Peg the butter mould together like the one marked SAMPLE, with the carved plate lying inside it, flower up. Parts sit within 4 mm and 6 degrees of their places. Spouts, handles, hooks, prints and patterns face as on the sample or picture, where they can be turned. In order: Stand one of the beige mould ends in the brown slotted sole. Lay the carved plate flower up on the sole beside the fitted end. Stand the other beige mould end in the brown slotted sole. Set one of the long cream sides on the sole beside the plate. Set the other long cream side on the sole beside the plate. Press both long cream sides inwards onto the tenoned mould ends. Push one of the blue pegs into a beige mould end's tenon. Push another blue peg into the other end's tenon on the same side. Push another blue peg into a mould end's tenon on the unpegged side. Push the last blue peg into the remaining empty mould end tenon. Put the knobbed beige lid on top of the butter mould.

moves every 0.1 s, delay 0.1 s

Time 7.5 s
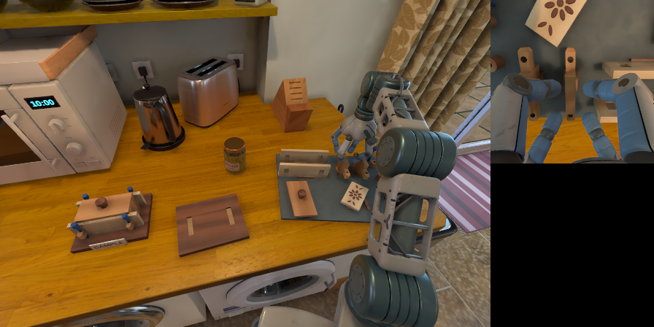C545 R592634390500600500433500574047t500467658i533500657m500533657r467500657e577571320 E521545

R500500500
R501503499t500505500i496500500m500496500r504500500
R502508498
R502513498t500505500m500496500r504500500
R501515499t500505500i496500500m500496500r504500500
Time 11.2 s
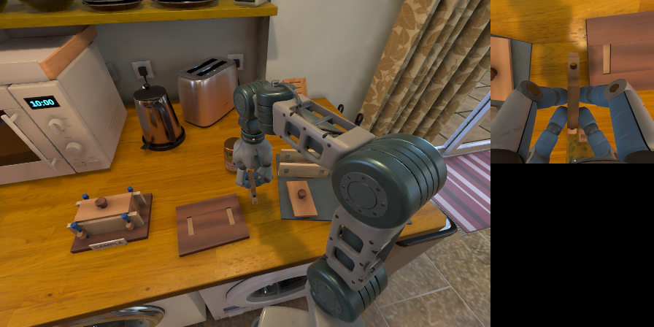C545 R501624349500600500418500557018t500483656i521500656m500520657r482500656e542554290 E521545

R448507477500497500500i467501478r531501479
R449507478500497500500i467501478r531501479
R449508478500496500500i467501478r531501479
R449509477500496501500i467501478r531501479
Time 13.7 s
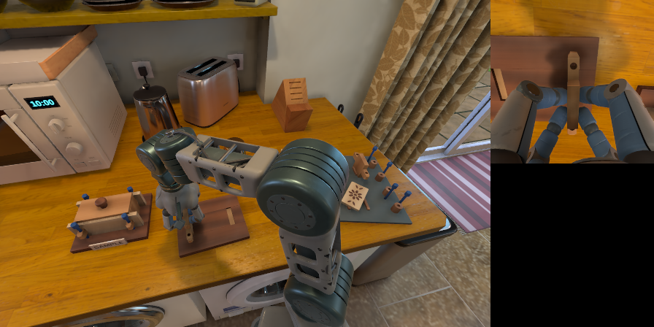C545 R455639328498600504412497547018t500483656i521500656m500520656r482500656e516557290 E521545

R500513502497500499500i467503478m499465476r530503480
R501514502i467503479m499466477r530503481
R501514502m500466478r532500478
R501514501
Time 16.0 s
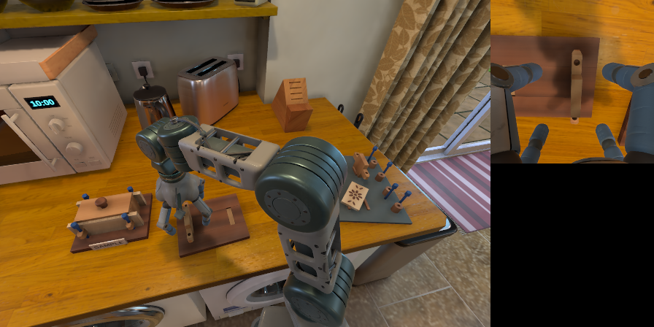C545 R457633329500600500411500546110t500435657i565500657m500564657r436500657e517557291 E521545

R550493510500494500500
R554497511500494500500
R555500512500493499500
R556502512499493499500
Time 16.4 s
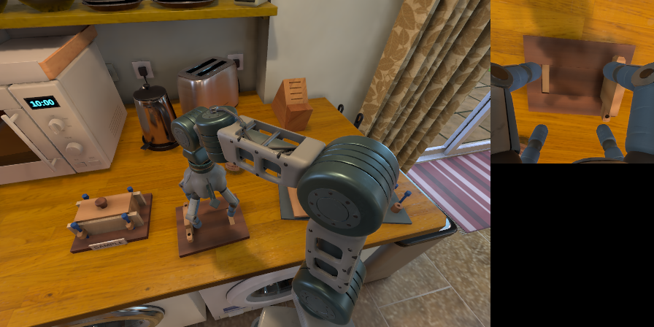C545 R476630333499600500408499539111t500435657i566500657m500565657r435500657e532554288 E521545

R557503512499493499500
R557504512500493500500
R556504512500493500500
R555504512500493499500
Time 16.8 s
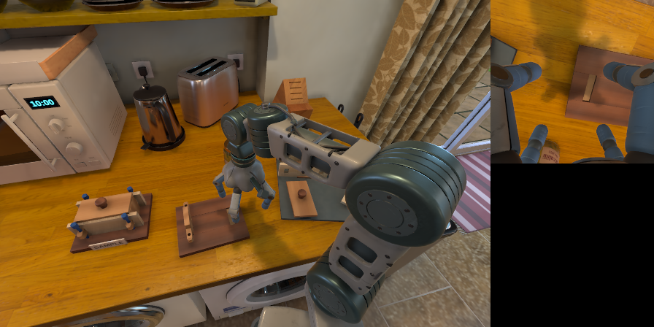C545 R503632339499600500404499528111t500435657i566500657m500565657r435500657e549553283 E521545

R555504512500493499500
R556504512500493499500
R556504512500493500500
R556505512500493500500
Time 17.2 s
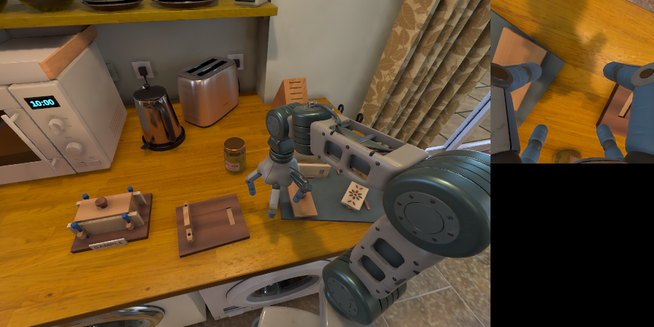C545 R523633343500600500402500519111t500435657i566500657m500565657r435500657e557553281 E521545

R556505512500493499500
R556504512501493499500
R556504512501493499500
R556505512500493499500
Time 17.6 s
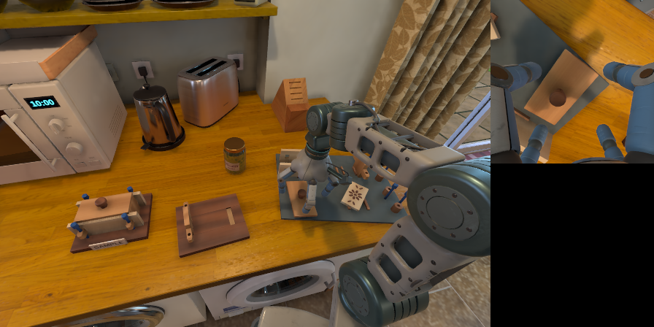C545 R547635348499600500400500508111t500435657i566500657m500565657r435500657e564553280 E521545

R555506513500493500500
R555507513500493500500
R555508512501493499500
R554510511501494499500
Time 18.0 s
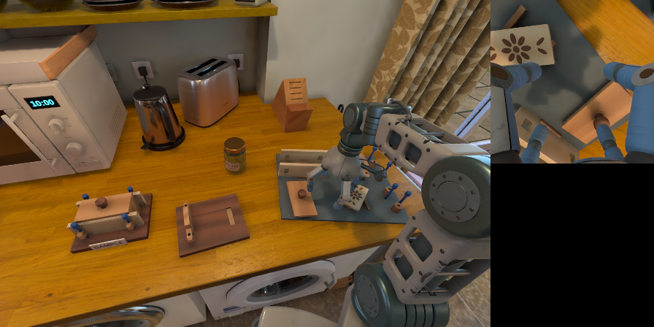C545 R573638354499600499400499496111t500435657i566500657m500565657r435500657e573554286 E521545

R550513510501495499500
R545515510500496500500
R530515507500497500500
R515514503
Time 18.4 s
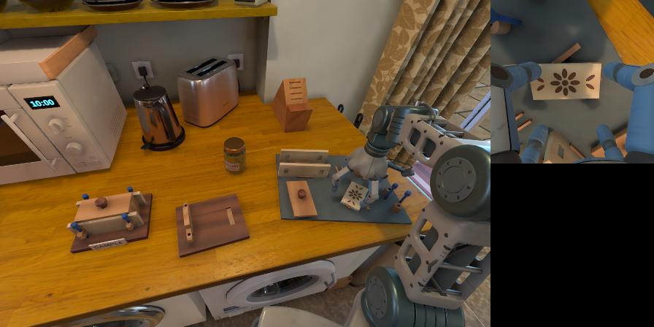C545 R592643358499600499401499490111t500435657i566500657m500565657r435500657e579557291 E521545

R504508501501499499500
hold
hold
hold
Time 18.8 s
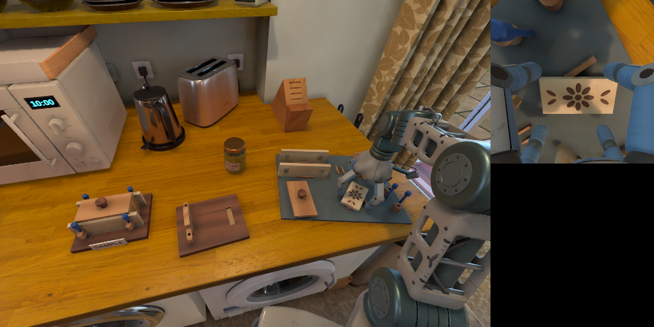C545 R596646359500600500401500488111t500435657i566500657m500565657r435500657e581558293 E521545

R499505500t500506500i494500500m500495500r505500500
R499510500
R500513500t500506500i494500500m500495500r505500500
R500512500t500506500i494500500m500495500r505500500
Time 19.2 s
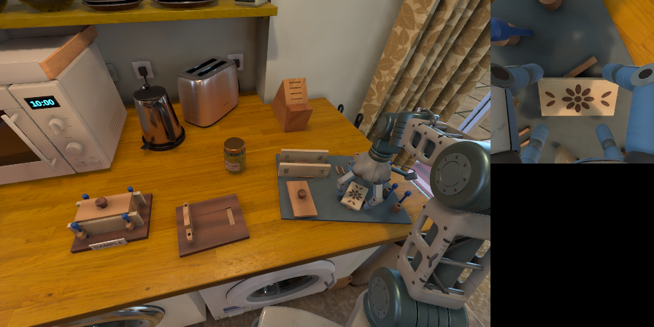C545 R596649359500600500401500488103t500440657i561500657m500562657r438500657e581558293 E521545

R500507499t500505500i494500500m500495500r505500500
R500503499t500505500m500495500r505500500
Rt500505500i495500500m500495500r505500500
Rt500505500i495500500m500495500r505500500
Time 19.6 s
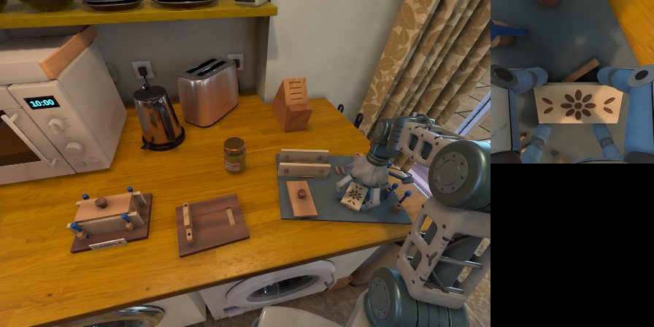C545 R596652359500600500401500488093t500445657i556500657m500557657r443500657e581558294 E521545

Rt500500501i495500500m500495500r501500500
Rt500501500i499500500m500498500r502500500
Rt500505499i493500499m500493499r508500499
R500499500t500510498i487500498m500487498r514500498
R500494500t500511498i483500497m500483497r518500497
R499487500
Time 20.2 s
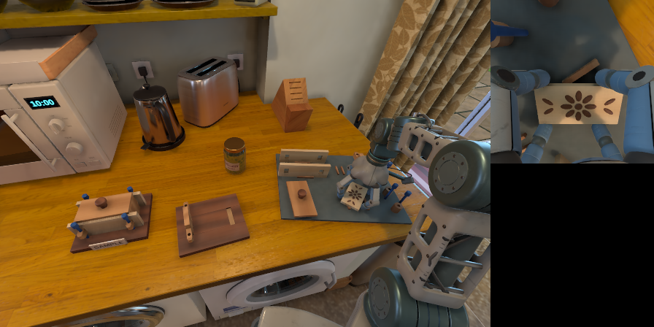C545 R596652359500600500401500488086t500448657i553500657m500554657r446500657e581558294 E521545

R495480499i485500498
R488476498500501500500r516500498
R476475495500503500500
R464478493500505500500
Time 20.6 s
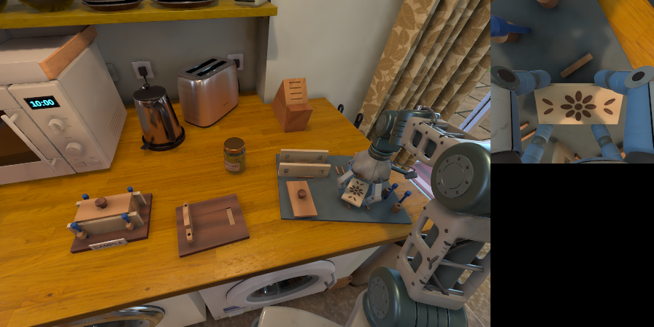C545 R593644358500600500401500488085t500449657i552500657m500553657r446500657e580557291 E521545

R455484491499506500500
R449489490499507500500
R446493489499507500500
R445496489500507501500
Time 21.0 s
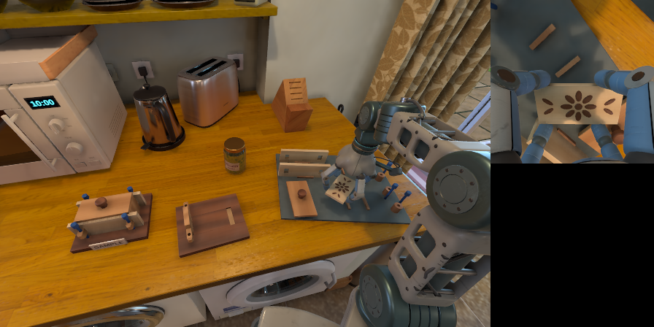C545 R576637355500600500400500497085t500449657i552500657m500553657r446500657e572554285 E521545

R446499489500508501500
R447501489500509501500
R446502489499509500500
R446503489499508500500
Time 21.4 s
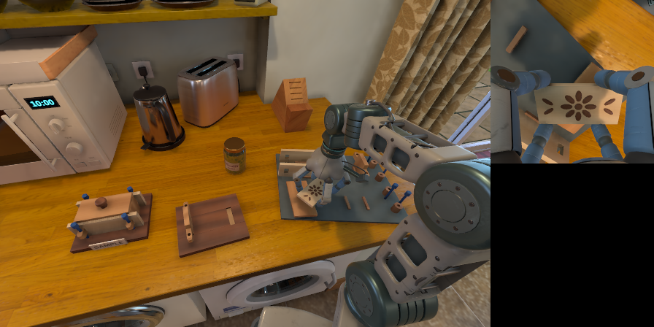C545 R553636350500600501400500509085t500449657i552500657m500553657r446500657e565553281 E521545

R446503490500508501500
R446502490500508501500
R446502489500509501500
R446503489500509500500
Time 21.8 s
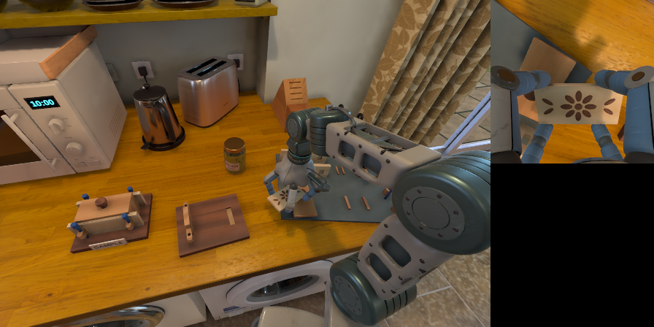C545 R530637346500600500402500521085t500449657i552500657m500553657r446500657e558553282 E521545

R446503489500508500500
R446503489500508501500
R447504489500508501500
R447505489500508501500
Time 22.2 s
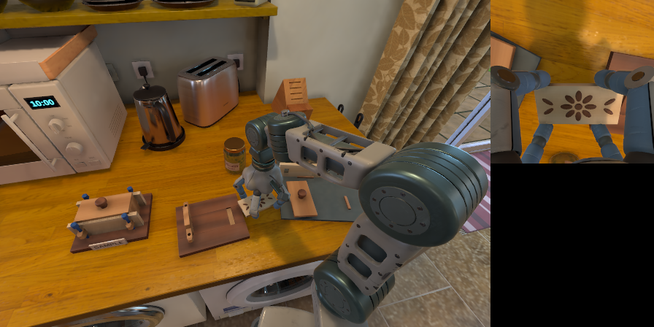C545 R507639341500600500406500533085t500449657i552500657m500553657r446500657e548553285 E521545

R447507489500508501500
R448509490500507500500
R454512491500506500500
R463515492500504501500
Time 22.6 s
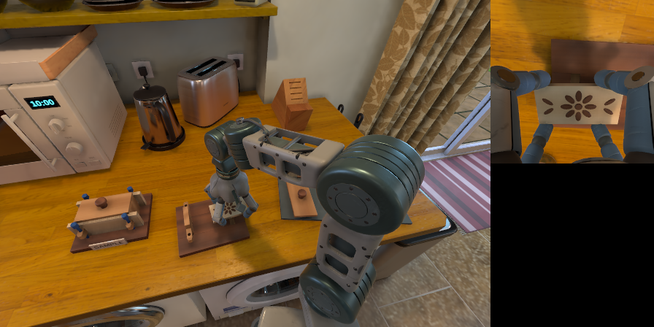C545 R482642336501600500411501545085t500449657i552500657m500553657r446500657e531555290 E521545

R478515495500503501500
R490513498
hold
R500502500
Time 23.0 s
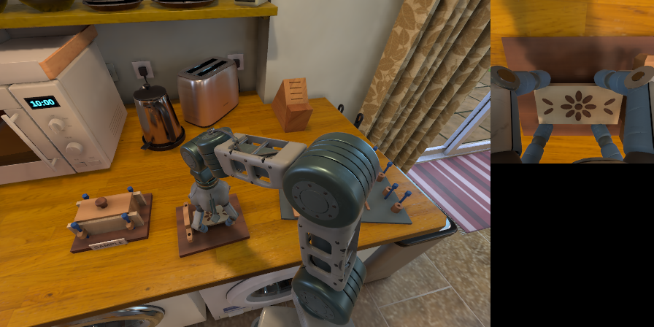C545 R474648334501600500413500549085t500449657i552500657m500553657r446500657e526556292 E521545

hold
R501500500
hold
R499500499
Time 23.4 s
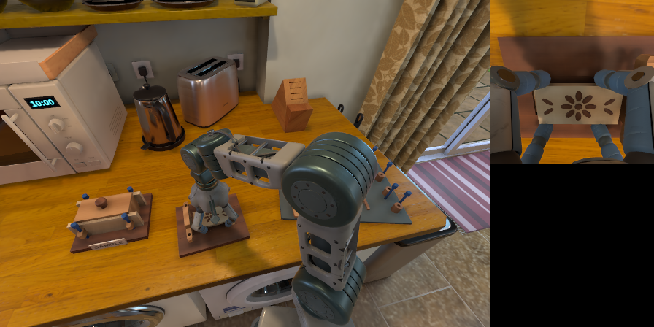C545 R474648334500600500412500548085t500449657i552500657m500553657r446500657e526556292 E521545

R497499498
R496501498
R498503499
R500505500
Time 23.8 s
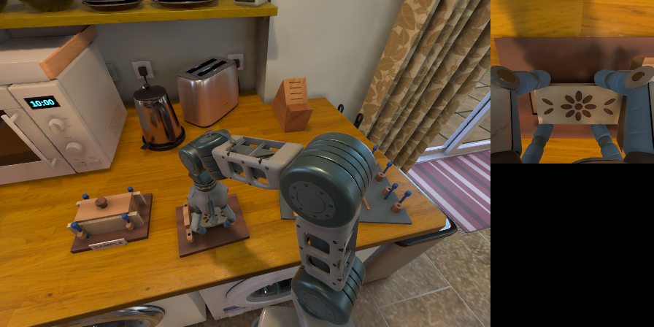C545 R473649334500600500412500548085t500449657i552500657m500553657r446500657e525556292 E521545

R500506500
R500505500
hold
hold
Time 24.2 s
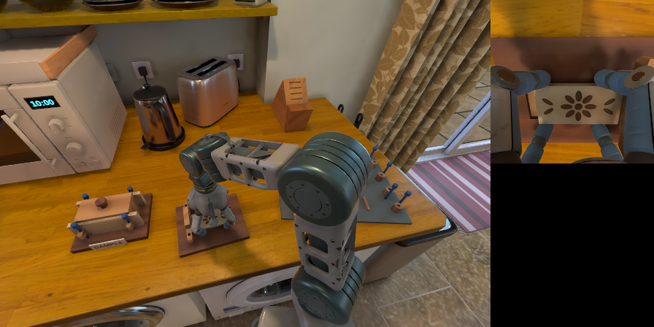C545 R473651334500600500412500548085t500449657i552500657m500553657r446500657e524556292 E521545

Rt500507499i489499498m499488498r512499498
R500500500t500502500i496500500m500496500r504500500
Rt500499500i501500500m500501500r499500500
Rt500497500i503500500m500503500r497500500
Rt500495500i505500500m500505500r495500500
R500499500t500487500i513500500m500512500r488500500
R500493500t500487500i514500500m500512500
R500486500t500493500i509500500m500506500r494500500
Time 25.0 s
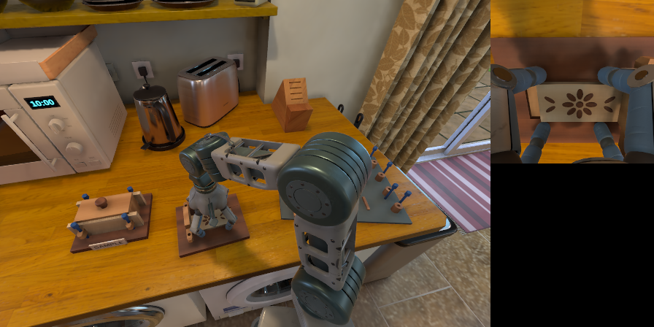C545 R473650334500600500412500548103t500439657i560500657m500561658r438500658e524556292 E521545

R500482500i502500500r499500500
R500483500r501500500
R500489500m500499500
Ri499500500r501500500
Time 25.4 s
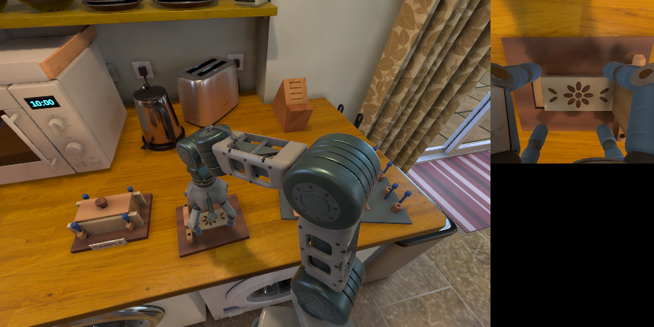C545 R473644334500600500412500548111t500435657i565500657m500565657r435500658e526555291 E521545

Ri499500500
hold
hold
R507498503t500513500i488500500m500488500r512500500
R515495506500501500500
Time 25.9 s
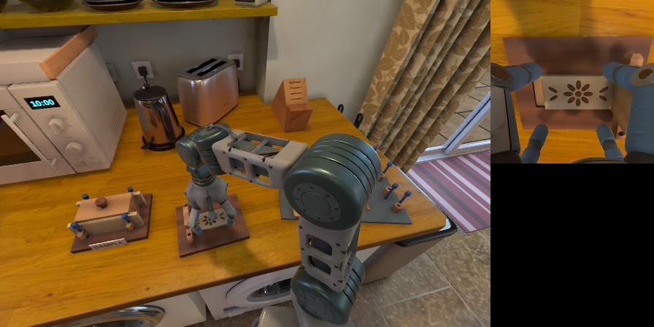C545 R473643334500600500412500548110t500435657i565500657m500565657r435500658e526555291 E521545

R530493512500502500500t500513500i488500500m500488500r512500500
R541492516500503500500t500512500i488500500m500488500r512500500
R549493520500503500500t500512500i488500500m500488500r512500500
R552494521500503500500t500512500i488500500m500488500r512500500
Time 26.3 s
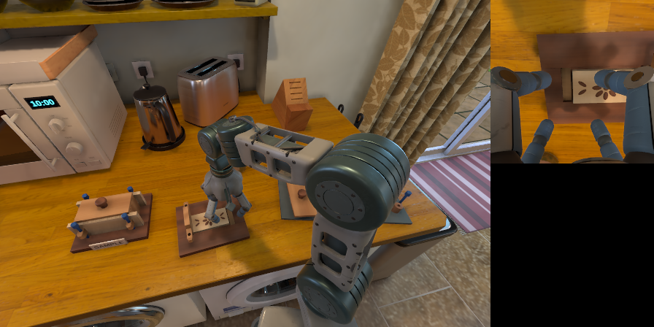C545 R489640341500600500414500551074t500455657i548500658m500548658r452500658e536554290 E521545

R553494521500504500500t500512500i488500500m500488500r513500500
R553494521500504500500t500504500i489500500m500489500r511500500
R553494521500504500500t500504500i495500500m500495500r506500500
R553495521500504499500t500501500r502500499
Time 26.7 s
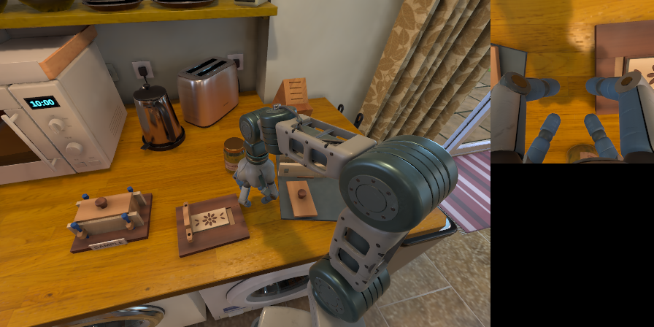C545 R511638349499600500417499556052t500464657i535500658m500536658r465500658e547554289 E521545

R553495521500504499500t500506499i494500498m500494498r507500498
R553495521500504499500t500499500i499500500m500499500r501500500
R553495521500504500500t500503499i493500498m500493498r507500498
R552495522500504500500t500499501i501500501m500500501r498500501
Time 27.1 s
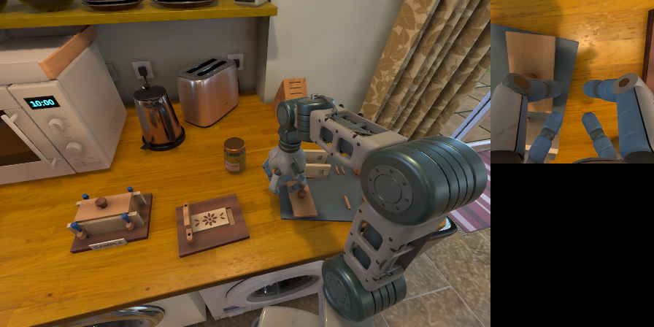C545 R531636357500600500420500560047t500467657i533500657m500533657r468500657e552554290 E521545

R552495521500504500500
R552495521500504499500i502500501m500502501r497500501
R553495521500504499500
R553496522501504499500m500501500
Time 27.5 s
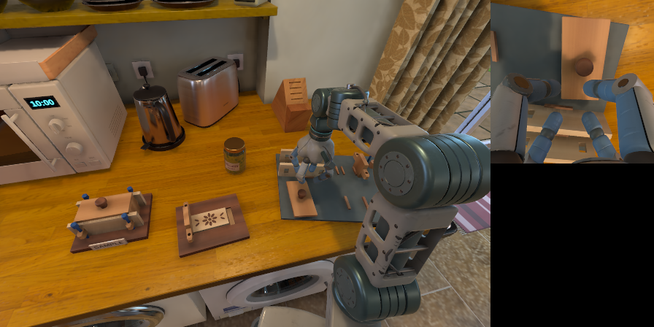C545 R553634366500600499424500564047t500466658i533500657m500533658r467500657e559555295 E521545

R553496521501504500500
R553495521501504500500
R553496521500504500500
R552497522500504499500
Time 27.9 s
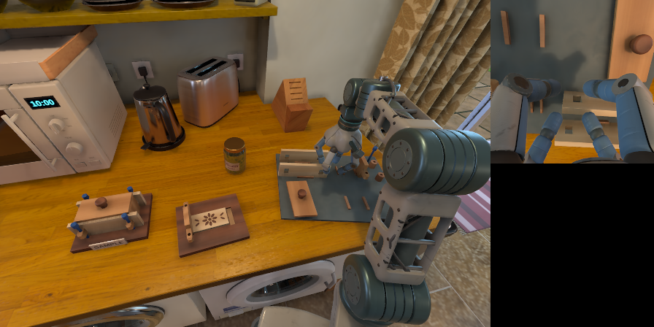C545 R575632375499600500427500569048t500466658i533500657m500533658r467500657e567558303 E521545

R552498521500504499500
R552499521501503499500
R550502520501503500500
R544504518501503500500
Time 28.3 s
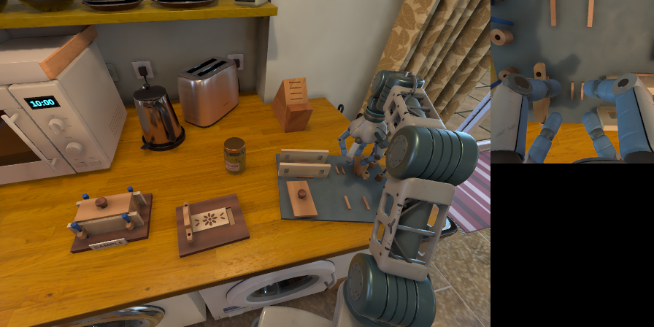C545 R598631384500600500431500572048t500466658i533500657m500533658r467500657e577566313 E521545

R531507513
R517508508
R507505504
hold
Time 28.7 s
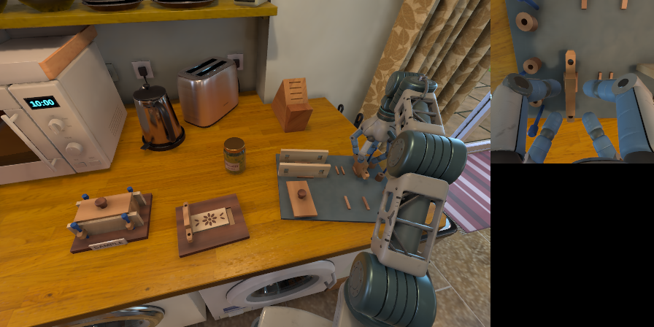C545 R609634388500600500432500574048t500466658i533500657m500533658r467500657e585574321 E521545

hold
hold
hold
hold
R500505500t500506500i495500500m500495500r505500500
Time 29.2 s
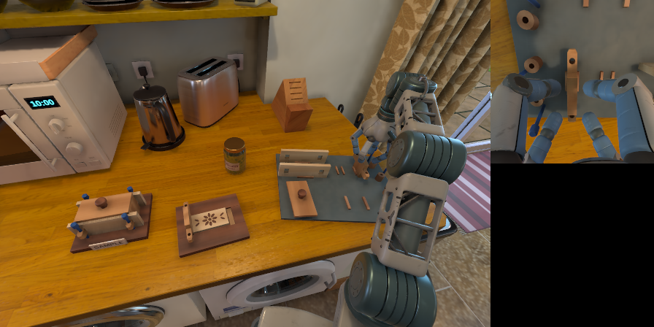C545 R609634389500600500432500574048t500466658i533500657m500533658r467500657e585574321 E521545

R500511499
R500514499t500506500i495500500m500495500
R500513500t500506500i495500500m500495500r505500500
R499508500t500506500i495500500m500495500r505500500
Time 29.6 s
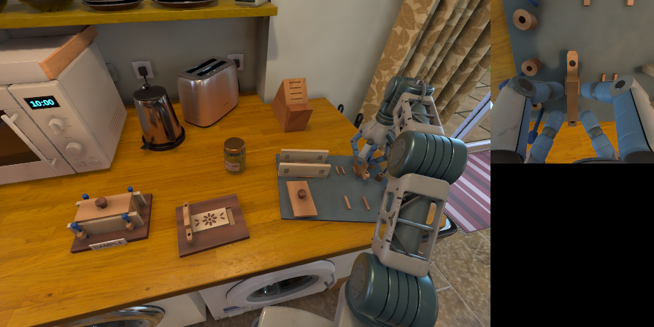C545 R609638388500600500432500574038t500472658i529500657m500529658r471500657e585574320 E521545

Rt500506500i495500500m500495500r505500500
R500500500t500506500i495500500m500495500r505500500
Rt500506500i495500500m500495500r505500500
Rt500501499i500500499m500495500r505500500
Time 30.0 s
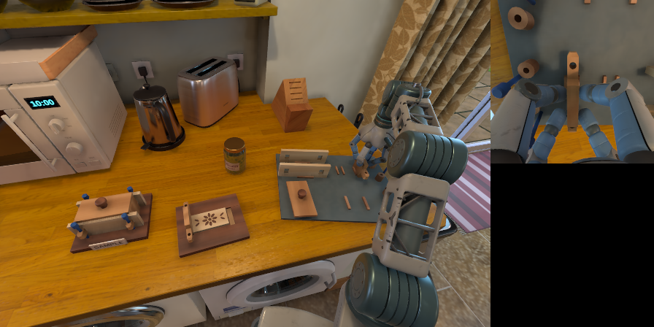C545 R609640388500600500432500574025t500479658i523500658m500523658r477500657e585574321 E521545

Rm500499500r505500500
Rt500508497i490500496m500491496r507500497
R500499500t500518492i476500489m500478488r520500489
R500494500t500525486i465500479m500466478r532500479
R499488499t500525485i464500477m500464476r534500477
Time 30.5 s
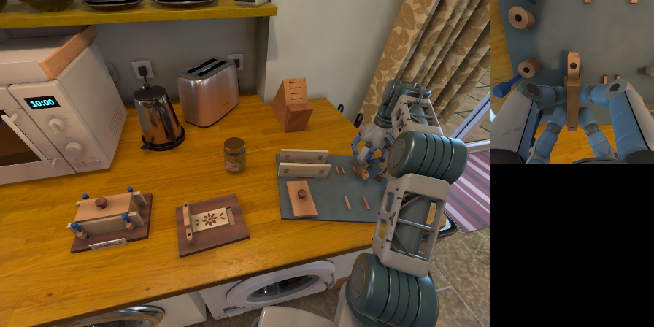C545 R609640388500600500432500574021t500481658i522500657m500521658r480500657e585574320 E521545

R496478498r532500478
R492469496
R483468493500499500500
R473471489499498500500
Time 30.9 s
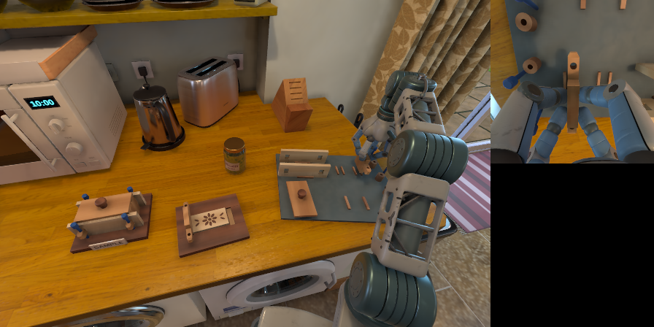C545 R607630387500600500432500574018t500482657i521500657m500520657r482500656e582571319 E521545

R462477485499497500500
R454483482500497500500
R451489479500497500500e469476473
R449494478499496500500e468479474
